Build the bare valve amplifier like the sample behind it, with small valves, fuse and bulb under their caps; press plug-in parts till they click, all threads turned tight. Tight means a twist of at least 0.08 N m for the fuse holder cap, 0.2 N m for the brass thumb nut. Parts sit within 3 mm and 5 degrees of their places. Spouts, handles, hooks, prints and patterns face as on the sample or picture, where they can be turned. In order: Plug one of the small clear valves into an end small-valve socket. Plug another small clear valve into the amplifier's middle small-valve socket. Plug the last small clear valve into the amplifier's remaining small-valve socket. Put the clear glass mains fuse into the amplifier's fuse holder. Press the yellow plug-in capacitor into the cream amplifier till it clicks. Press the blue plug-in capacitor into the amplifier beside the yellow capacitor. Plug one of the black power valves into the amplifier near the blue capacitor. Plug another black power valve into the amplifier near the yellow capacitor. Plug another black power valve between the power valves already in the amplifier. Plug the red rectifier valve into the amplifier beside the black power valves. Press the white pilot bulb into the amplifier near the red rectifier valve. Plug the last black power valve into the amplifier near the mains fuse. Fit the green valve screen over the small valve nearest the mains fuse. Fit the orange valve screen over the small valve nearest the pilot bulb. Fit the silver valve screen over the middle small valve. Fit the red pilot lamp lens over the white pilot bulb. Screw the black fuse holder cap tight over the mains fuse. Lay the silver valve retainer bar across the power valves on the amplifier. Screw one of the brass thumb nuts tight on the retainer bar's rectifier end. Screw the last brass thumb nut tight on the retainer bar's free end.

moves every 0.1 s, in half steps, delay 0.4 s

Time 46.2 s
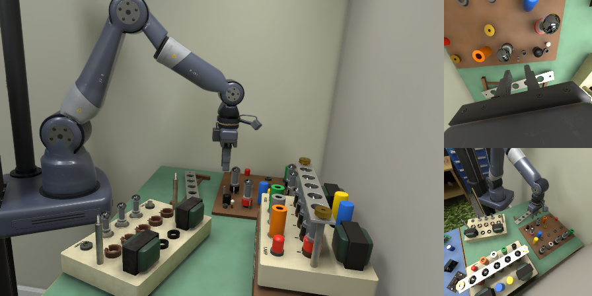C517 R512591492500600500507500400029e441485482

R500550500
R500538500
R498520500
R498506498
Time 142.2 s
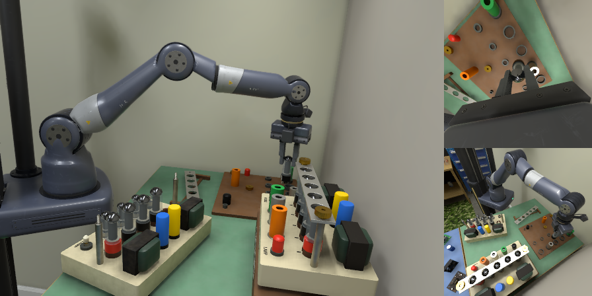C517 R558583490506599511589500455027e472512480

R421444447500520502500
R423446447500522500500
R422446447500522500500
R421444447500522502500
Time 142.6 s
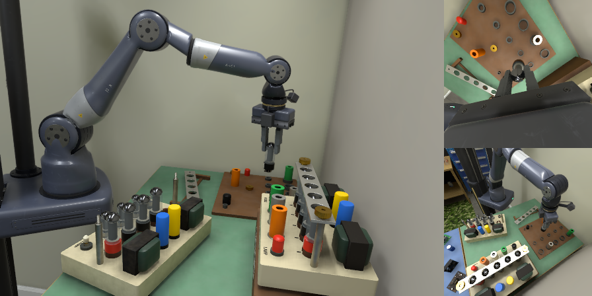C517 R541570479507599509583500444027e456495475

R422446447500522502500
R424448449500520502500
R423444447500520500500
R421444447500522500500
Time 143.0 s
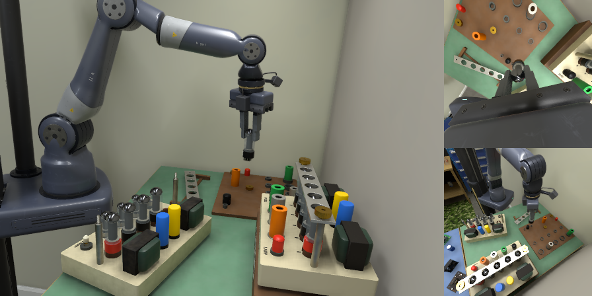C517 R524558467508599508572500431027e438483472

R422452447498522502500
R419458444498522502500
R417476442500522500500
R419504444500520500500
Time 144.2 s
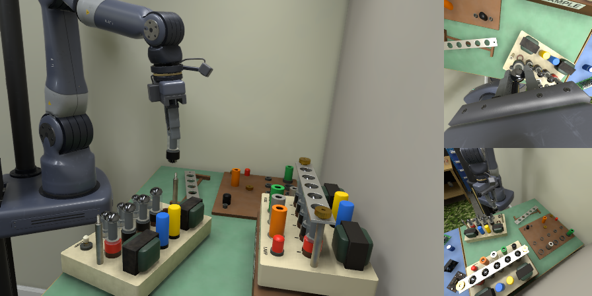C517 R478556435512599504533500406027e400474474

R500550500500500500500
R500520500
hold
hold
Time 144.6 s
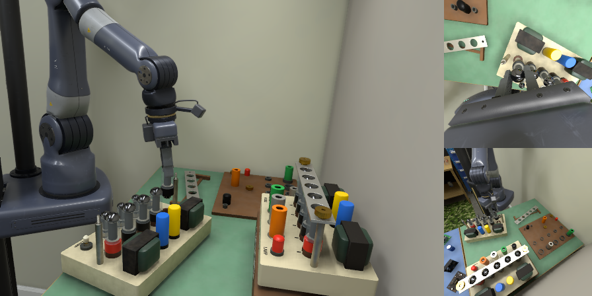C517 R476578434512599503528500404027e406474471

hold
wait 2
R502500500
hold
hold
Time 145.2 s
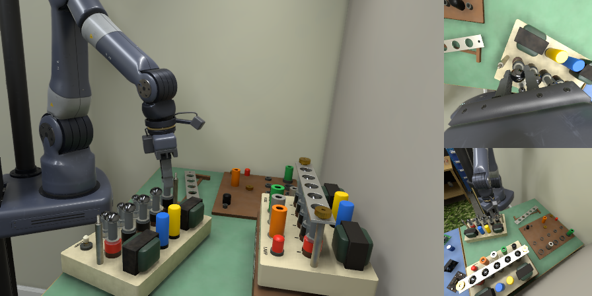C517 R476582434512599503528500404027e410475468

hold
R499504504
R499512506
R499516506502500502500
R500514502
R500514500
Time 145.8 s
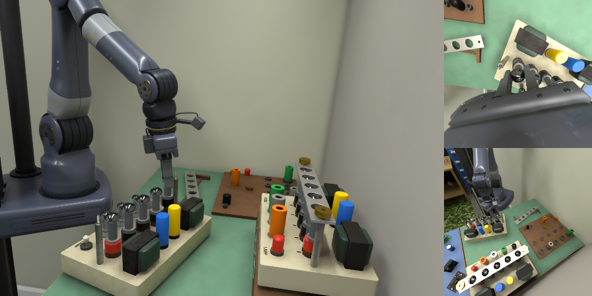C517 R476582434512599503528500404027e410475468

R500516500
R500516500
R500518500
R500524502
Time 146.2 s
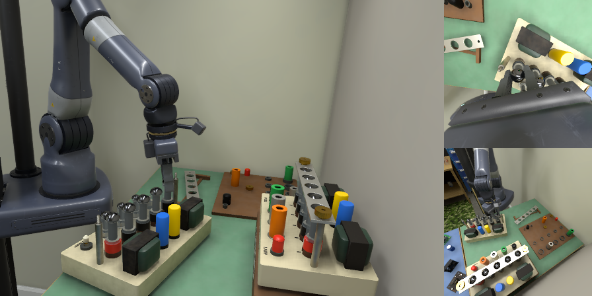C517 R476586435511599504528501404027e412475467

R502530502
R502530502500500500500
hold
hold
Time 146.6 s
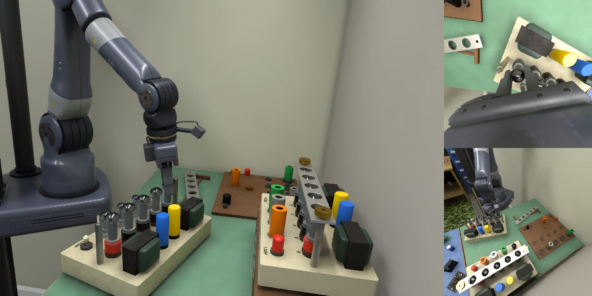C517 R476587435511599504528500404027e413475466

R502520502
R500508502
R500502500
R500498500
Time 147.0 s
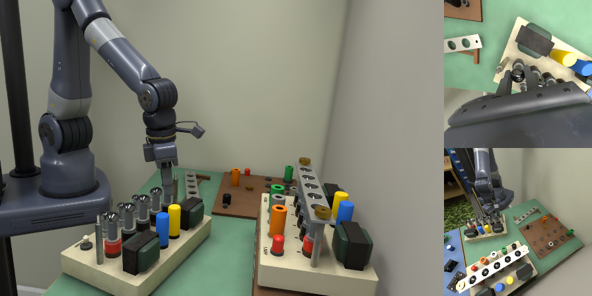C517 R476588435511599503528500404027e413475466

R500496500
hold
hold
R500496500500500500513
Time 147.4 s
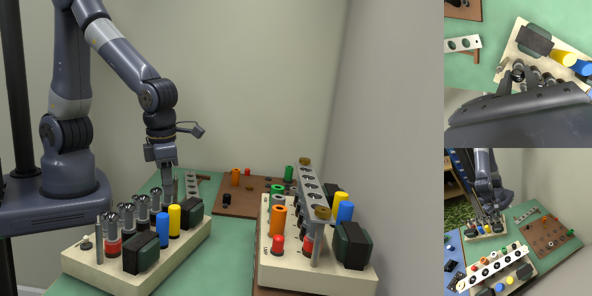C517 R476587435511599504528500404027e413475467

hold
hold
hold
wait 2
R500486502
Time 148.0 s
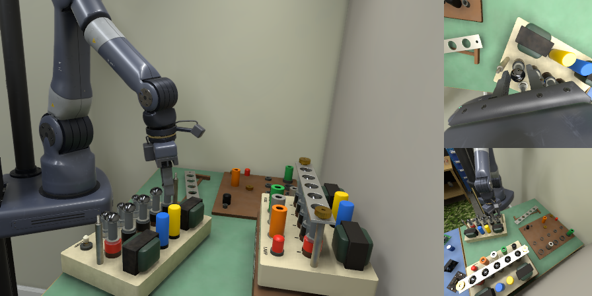C517 R476587435512599503528500404040e412475467

R500462502
R503448505
R511444510
R528456528
R551474551502498500500
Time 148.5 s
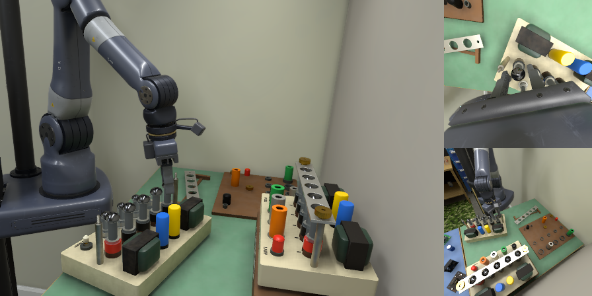C517 R476585435511599504528500404040e412475467

R567492568502494498500
R573502573502492498500
R575506575505490497500
R576510575505486495500
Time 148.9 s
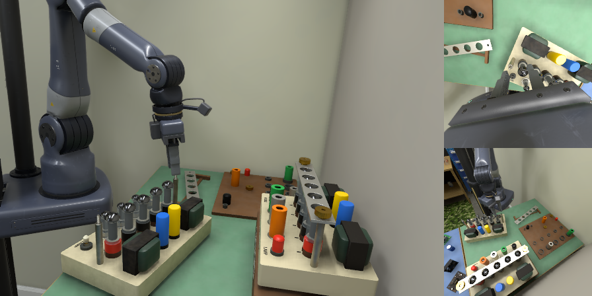C517 R481574440511599503528500404040e407474471

R577512573505486495500
R575512573505486495500
R575512573505486495500
R575510575505484495500
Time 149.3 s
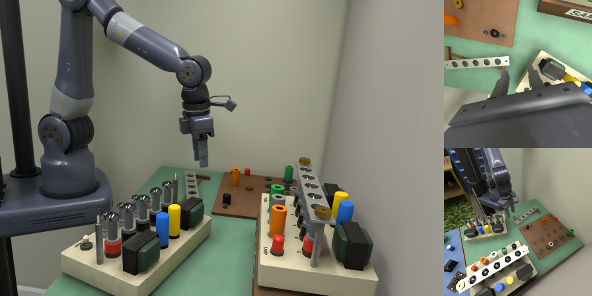C517 R497574456512599506535501406040e415475471

R575510575505484495500
R575510575503486492500
R575512575503486492500
R575510573505486495500
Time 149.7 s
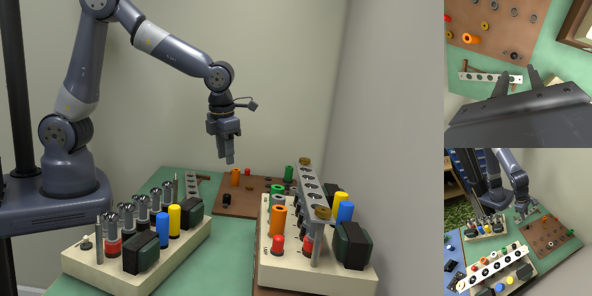C517 R513577472515598510545503411040e428479472

R575510573505486495500
R575510575503484492500
R573510573503484492500
R575510571503486492500
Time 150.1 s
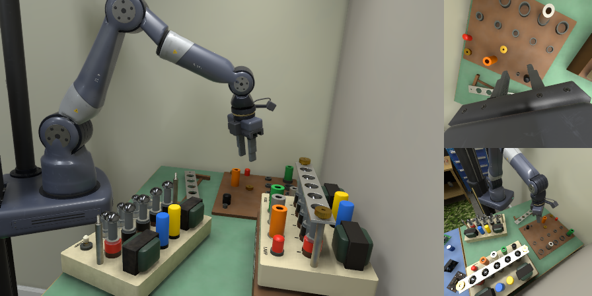C517 R530580489517597514555503416040e441485477

R575512573503488492500
R573512575503488492500
R573518573503488494500
R573526571503490494500
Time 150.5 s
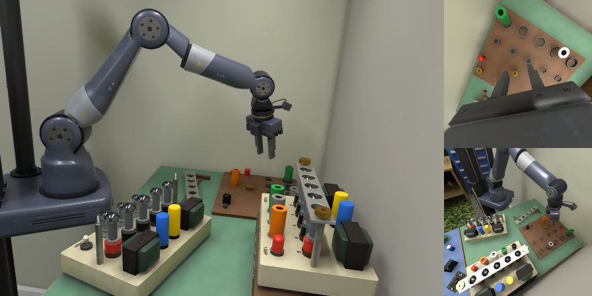C517 R546582505519596519564502423040e454494483

R561532559
R541536540503498496500
R523530521
R509512507
